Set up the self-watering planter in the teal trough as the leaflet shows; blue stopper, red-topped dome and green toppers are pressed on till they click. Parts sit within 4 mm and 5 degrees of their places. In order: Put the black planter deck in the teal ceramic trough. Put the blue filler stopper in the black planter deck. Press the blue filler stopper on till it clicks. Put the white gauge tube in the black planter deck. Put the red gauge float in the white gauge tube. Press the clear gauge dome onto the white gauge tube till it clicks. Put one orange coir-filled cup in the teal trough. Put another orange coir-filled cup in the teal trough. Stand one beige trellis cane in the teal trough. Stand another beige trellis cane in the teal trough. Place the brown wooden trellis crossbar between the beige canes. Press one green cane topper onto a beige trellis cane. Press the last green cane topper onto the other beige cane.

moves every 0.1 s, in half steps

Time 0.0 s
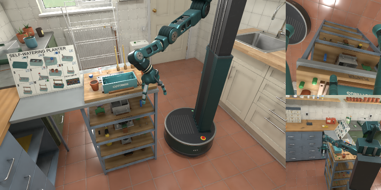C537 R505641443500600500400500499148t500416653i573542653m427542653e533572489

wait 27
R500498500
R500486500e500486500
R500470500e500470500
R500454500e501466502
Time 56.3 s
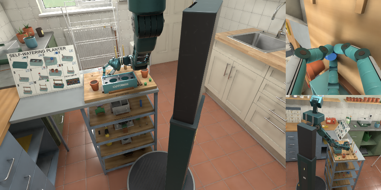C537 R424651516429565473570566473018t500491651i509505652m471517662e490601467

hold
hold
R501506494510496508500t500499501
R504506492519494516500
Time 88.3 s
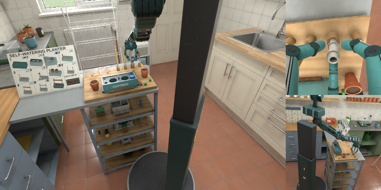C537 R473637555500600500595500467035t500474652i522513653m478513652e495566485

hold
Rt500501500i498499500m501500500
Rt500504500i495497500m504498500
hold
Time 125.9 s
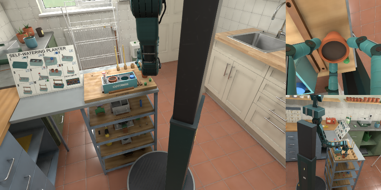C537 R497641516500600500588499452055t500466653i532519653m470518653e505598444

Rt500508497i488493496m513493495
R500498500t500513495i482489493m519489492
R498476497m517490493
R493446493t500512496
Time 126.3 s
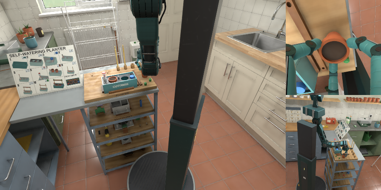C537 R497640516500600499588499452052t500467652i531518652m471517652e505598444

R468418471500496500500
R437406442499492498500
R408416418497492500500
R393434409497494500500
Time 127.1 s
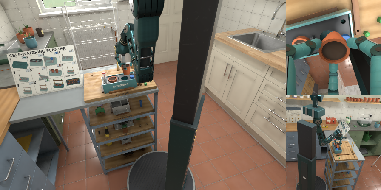C537 R465620490501600500588499452052t500467652i531518652m471517652e496602432

R484526484500504503500
R497512495
hold
hold
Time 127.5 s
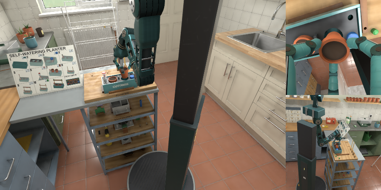C537 R463623488500600500587500451052t500467652i531518652m471517652e497603428

hold
hold
hold
R498504501
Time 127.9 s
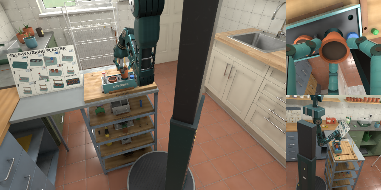C537 R463623488500600500587500451052t500467652i531518652m471517652e497603428

R498512501
R497524500500502500500
R499532498
R499540498
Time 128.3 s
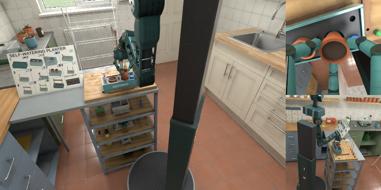C537 R463628489500600500587500450052t500467652i531518652m471517652e497603426

R502544499
R500538500
R501526502
R500512500
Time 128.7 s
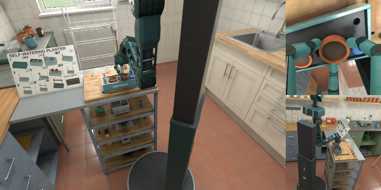C537 R463635488500600500587500450052t500467652i531518652m471517652e499604423

R500504500
Ri483491494m517491494
hold
hold
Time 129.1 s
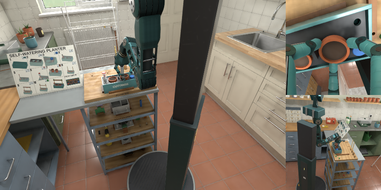C537 R463636488500600500587500450052t500467652i531518652m471517652e499604422

R500498500t500507498i490495497m510495497
Rt500501500i499499500m501500500
Rt500499500i501500500m499500500
R500498500t500498500i501501500m499501500
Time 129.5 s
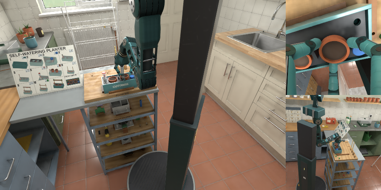C537 R463636488500600500587500450055t500466652i532519652m470518652e499604422

Rt500498500i501501500m499501500
R500494500t500498500i502501500m498501500
R500472503t500497500i503502500m497502500
R496446515500496500500t500497500i502501500m497502500
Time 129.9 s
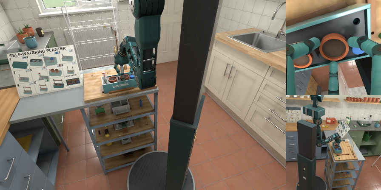C537 R463633489500600500587500450060t500463652i534520652m468519653e498604423

R480432558500488500500t500497500
R465430603500480500500
R454430633500476500500m499501500
R449434640500474500500t500499500
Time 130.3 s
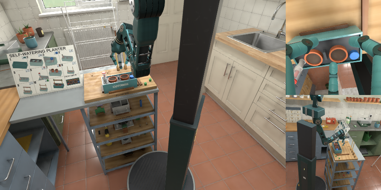C537 R457619506500600501592500461064t500460652i535520652m465520653e491597446

R449434640500474500500
R452432634500474500500
R458434625501476502500
R466442612501480502500
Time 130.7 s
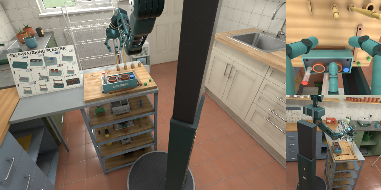C537 R447606534501600499598499478065t500459652i535520652m465520653e482576473

R480454583503488500500
R491464553503494500500
R499482523
R500492507501498502500
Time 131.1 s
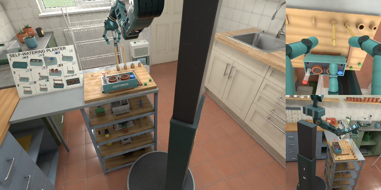C537 R444598546501600500599499484065t500459652i535520652m465520653e480562484

hold
hold
hold
hold
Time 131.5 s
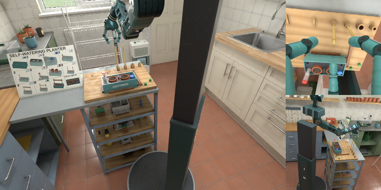C537 R444598546500600500599500485065t500459652i535520652m465520653e480562484

R500502500
R500502500
hold
hold
